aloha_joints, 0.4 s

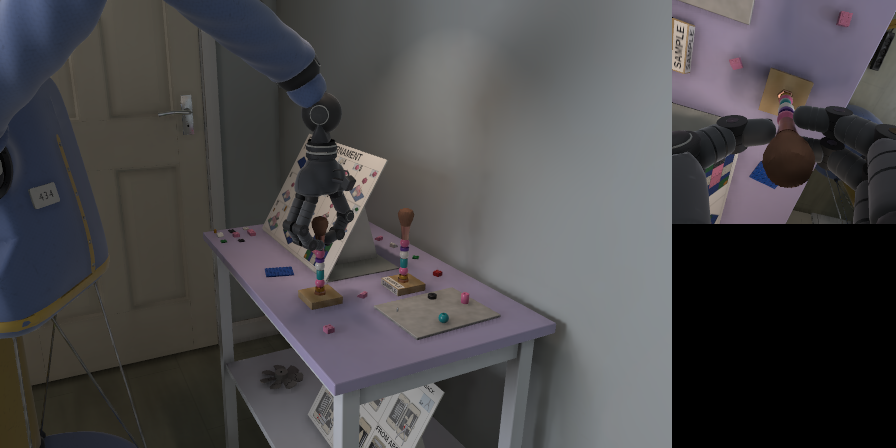R joints 132 16 -125 109 -57 31 -47, 698 -10 121, -1 0 -100, -69 -73 1, 13, tips 0 -19 159, 15 17 160, -15 17 160. Torso joints 455. Base. Camera 821 -1088 508, -8 95 -30, 100 9 0
[2.299, 0.282, -2.180, 1.906, -0.998, 0.542, -0.822, 0.09, 0.000, -0.019, 0.159, 0.015, 0.017, 0.160, -0.015, 0.017, 0.160, 0.455, 0.000, 0.000, 0.000]

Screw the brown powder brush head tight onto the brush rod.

[2.363, 0.241, -2.272, 1.917, -0.881, 0.577, -1.598, 0.09, 0.000, -0.019, 0.159, 0.015, 0.018, 0.160, -0.015, 0.017, 0.160, 0.454, 0.000, 0.000, 0.000]
